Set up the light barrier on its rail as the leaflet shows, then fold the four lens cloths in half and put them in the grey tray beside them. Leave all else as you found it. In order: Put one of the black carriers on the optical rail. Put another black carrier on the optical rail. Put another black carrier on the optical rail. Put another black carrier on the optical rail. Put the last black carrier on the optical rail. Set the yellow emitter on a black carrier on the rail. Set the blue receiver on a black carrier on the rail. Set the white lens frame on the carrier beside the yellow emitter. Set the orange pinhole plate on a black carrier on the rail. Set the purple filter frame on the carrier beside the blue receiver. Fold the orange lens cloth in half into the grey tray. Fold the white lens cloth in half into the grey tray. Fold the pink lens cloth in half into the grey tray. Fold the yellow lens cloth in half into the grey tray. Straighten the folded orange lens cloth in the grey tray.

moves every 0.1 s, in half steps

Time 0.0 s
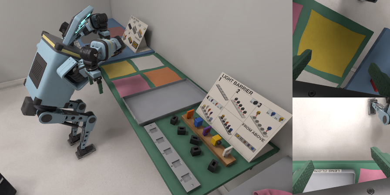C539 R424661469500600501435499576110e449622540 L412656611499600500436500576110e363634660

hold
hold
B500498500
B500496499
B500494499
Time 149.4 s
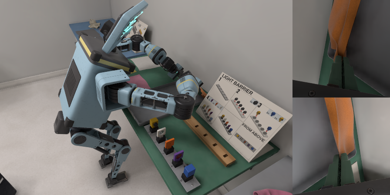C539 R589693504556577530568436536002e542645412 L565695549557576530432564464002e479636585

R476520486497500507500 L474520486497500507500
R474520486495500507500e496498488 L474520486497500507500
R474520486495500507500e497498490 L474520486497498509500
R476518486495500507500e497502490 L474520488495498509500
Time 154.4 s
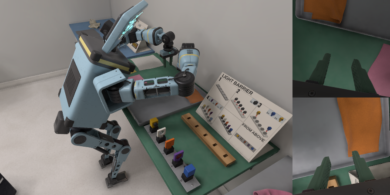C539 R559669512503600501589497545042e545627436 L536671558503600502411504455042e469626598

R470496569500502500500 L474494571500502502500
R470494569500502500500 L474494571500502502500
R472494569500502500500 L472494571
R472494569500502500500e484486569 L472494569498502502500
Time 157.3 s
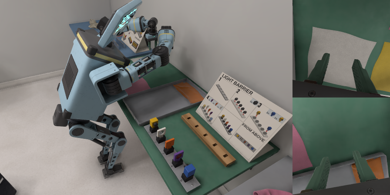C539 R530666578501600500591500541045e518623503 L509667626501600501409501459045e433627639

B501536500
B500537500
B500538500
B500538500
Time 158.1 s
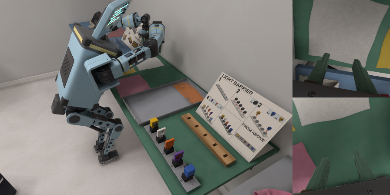C539 R515666607501600500591500541045e504623531 L494667655501600501409501459045e419627667

B501530500
B500527500
B500524500
B500521500
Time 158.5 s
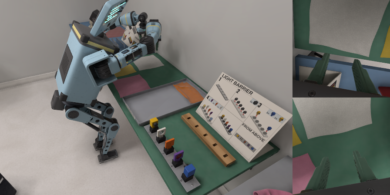C539 R510666618501600500591500541045e498623542 L489667666501600501409501459045e413627678

B500518500
B500514500
B500509500
B500505500
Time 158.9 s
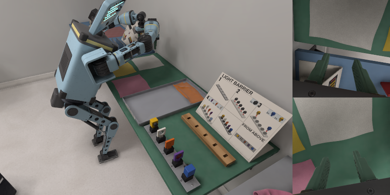C539 R507666624501600500591500541045e495623548 L486667671501600501409501459045e410627684

hold
hold
R500506500 L500506500
R500514500 L500514500
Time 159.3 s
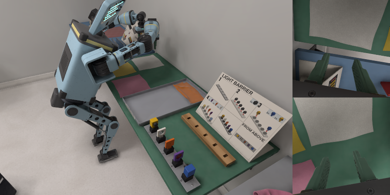C539 R507666624501600500591500541045e495623548 L486667671501600501409501459045e410627684

R500528500 L500528500
R502542500 L502542498498500502500
R502554500 L502554498
R502560500500500502500 L502560498
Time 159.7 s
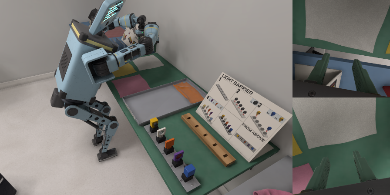C539 R507675624500600500591500541045e497628548 L486676671499600500409499459045e410631685

R500564500 L500564498
R500564500 L500564498
R500564500 L500564498498500502500
R500564498 L500564498
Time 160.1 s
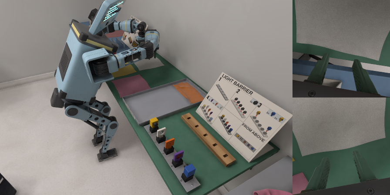C539 R507689624499600500591500541045e498635547 L486690671499600500409499459045e410638685

R500564498 L502566500
R500562500 L500562500
R500556500 L500556500
R500546500 L500546500
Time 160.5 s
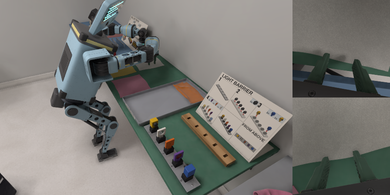C539 R507702624499600500591501541045e498642547 L486704671498600499409498459045e410644685

R500532500 L500532500
R500520500 L500518500
L500508500
R500502500
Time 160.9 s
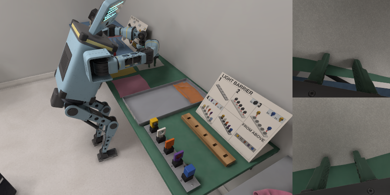C539 R507707624499600500591501541045e498645547 L486708671498600499409498459045e410646685

hold
hold
R500502500 L500502500
R500504500 L500504500
R500506500 L500506500
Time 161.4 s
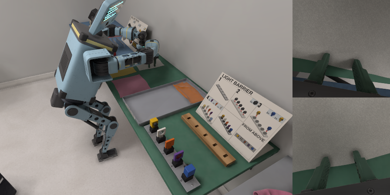C539 R507708624499600500591500541045e498645547 L486709671498600499409498459045e410646685

R500508500 L500506500
R500508500 L500506500
R500506500 L500506500
R500508500500500500497 L500506500
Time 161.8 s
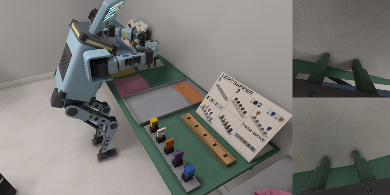C539 R507709624499600500591500541045e498646547 L486710671499600499409498459045e410647685

R500508500498500500509 L500508500
hold
R500506500
hold
hold
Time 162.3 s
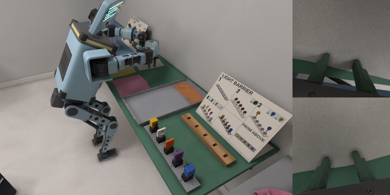C539 R507709624500600500591501541044e497646548 L486710671499600500409499459045e410647685

R500506500500500500494 L500508500500500500492
R500508500
R500508500500500500494 L500506500500500500490
hold
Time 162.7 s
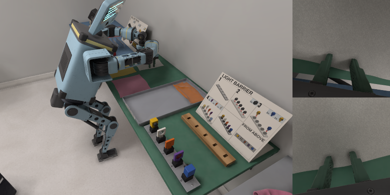C539 R506709624500600500591500541033e497646548 L486710670499600500409499459035e410647685

R502506500 L500508502500500500497
hold
R502508500500500500493 L500508502500500500494
hold
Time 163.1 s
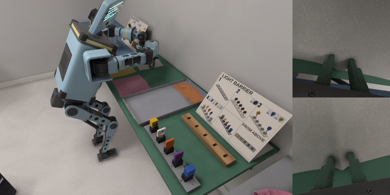C539 R507709624500600500591500541026e497646548 L486710670499600500409499459027e410647685

hold
L500506500
R502506500500500500494 L500508500498500502494
hold
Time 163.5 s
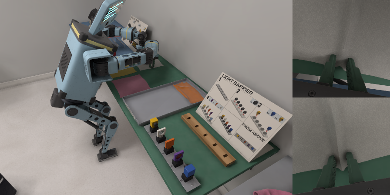C539 R507709624500600500591500541021e498646547 L486710670499600499409499459022e410647685

R502508500
hold
R502508500498500500494 L498508502500500500493
hold
R500506500500500500500
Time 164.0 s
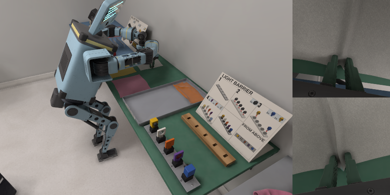C539 R507709624500600500591500541016e497646548 L486710670499600499409499459015e410647685

hold
R502508500500500500494 L500508502500500502495
hold
hold
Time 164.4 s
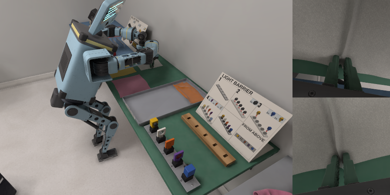C539 R507709624500600500591500541010e497646548 L486710670499600500409499459011e411647685

hold
R502508500500500500497 L498508500500500500496
hold
R502508500498502500503 L500508502500500500503
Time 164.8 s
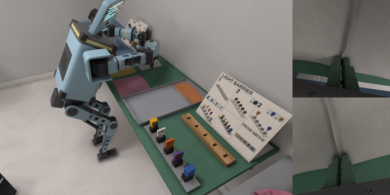C539 R507709624500600500591500541004e498646547 L486710670499600500409499459006e410647685

hold
R502506500500500500495 L500508500500500502495
R502508500
L500508502
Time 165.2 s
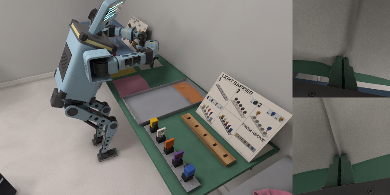C539 R506709624500600500591500541002e497646548 L486710670499600500409499459002e410647685

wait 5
R502500500 L500500502
R502492500 L500492502
R502474500 L500474502
R500458500 L498458500500502500500
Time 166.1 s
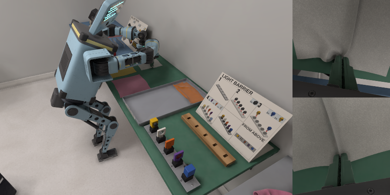C539 R507705624500600500591500541002e498645547 L486706671499600500409499459002e410646685

R500446500 L498446500
R500440500 L500440500
R500438500 L500438500500500500500
R500440500 L500440498
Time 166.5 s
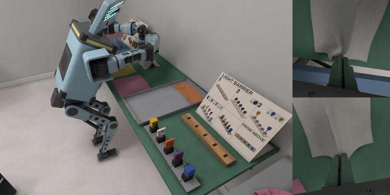C539 R507692624500600500591500541002e498638547 L486693671499600500408499460002e410641686

R500442500 L500442498500500498500
R500444500 L502444498
R503444493500500498500 L503446491502500498500
R508442485 L505444483501498496500
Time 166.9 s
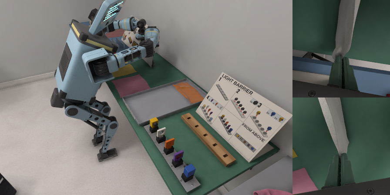C539 R507679623501600500591499541002e498631547 L486681669501600500409501460002e410636685

R514444472503498495500 L510442470503496493500
R518448461505498491500 L514446459505498493500
R521460454504498489500 L517458453505498491500
R521474454505496491500 L517474453504496489500e513478492
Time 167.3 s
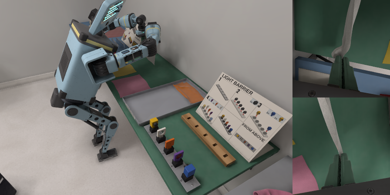C539 R511669614508600504590491542002e502625537 L489670660508600504410508458002e412631684

R520486457505496491500 L517488453504498489500
R520496457504498489500 L517496455504498489500
R522500456504500489500 L519500455504498489500
R521502454504498489500 L519500453506498489500
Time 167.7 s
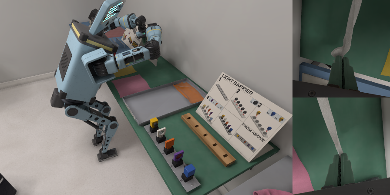C539 R516668605516598508588483543002e507624525 L493669650516598508412517457002e416628681

R523500452506498487500 L519500451506498487500
R523500450506498487500 L521500450506500487500
R523500450506498487500 L523500450506500487500
R525500450506498487500 L522500448508498485500
